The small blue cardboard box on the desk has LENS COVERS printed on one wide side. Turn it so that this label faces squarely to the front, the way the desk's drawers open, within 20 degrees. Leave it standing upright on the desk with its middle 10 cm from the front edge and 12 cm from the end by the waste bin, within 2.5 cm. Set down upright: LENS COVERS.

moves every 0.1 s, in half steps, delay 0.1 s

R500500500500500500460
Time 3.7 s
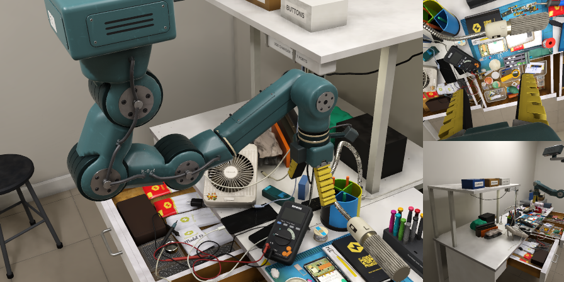C531 R546674484500600500542500409092e477639467

R502500500502500498460
R504498501503502493460
R508494501507506483460
R514492500512510474470
R520484497514514463500
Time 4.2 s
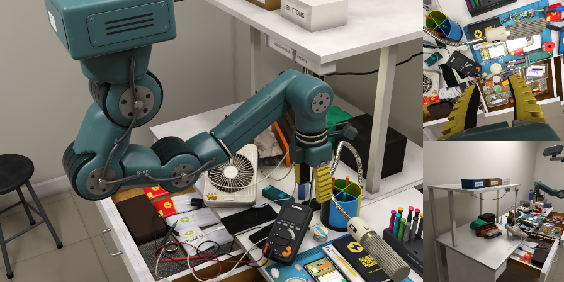C531 R548673484509600504539500408053e475640466

R528470497515520455500
R532448497514526459500
R536424496509530470500
R538406496505532479500
R534402495501534484500
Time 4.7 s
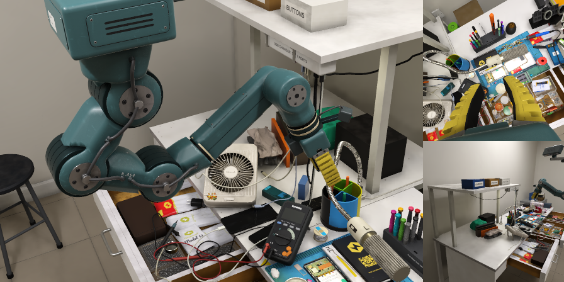C531 R555660483542591508518500402043e466642462

R530412495500530488500
R523424494501524492500
R515444493499518494500
R509464494500512498500
R504482497
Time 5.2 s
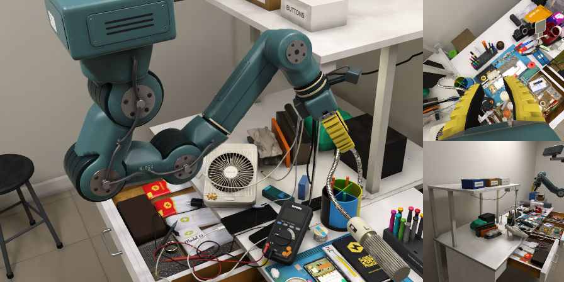C531 R562640482550586498495500400043e476636468

hold
hold
hold
hold
B500503500
B500511500
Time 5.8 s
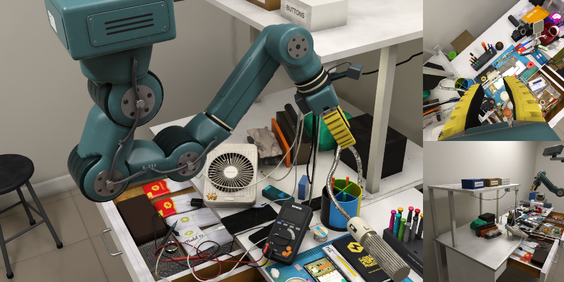C531 R562639481550587497494500400043e477635469

B500521500
B500532500
B500542500
B500551500
B499557500
